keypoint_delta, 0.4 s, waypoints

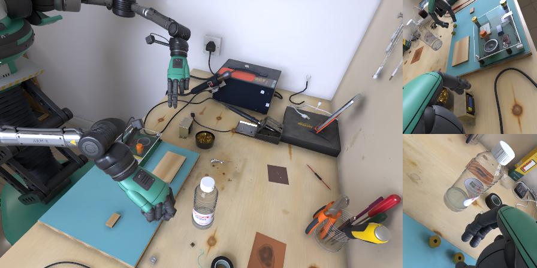R -72 507 316, -1 100 0, 93 1 -36, 28, tips 15 25 124, 24 68 125, 7 68 125, -10 40 66, -21 39 59. L -68 453 754, 0 100 0, -3 0 100, 96, tips 15 12 123, 24 -105 124, 6 -106 126, -10 -40 66, -22 -39 60. Base. Camera 558, 5 64 77, 100 -7 0

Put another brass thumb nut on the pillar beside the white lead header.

R495520499496500502504500499t500500500i500499500m500500500r500500500l499500500 L500501500499500499499499499t500500500i500500500m500500500r500500500l501501499 B500500500
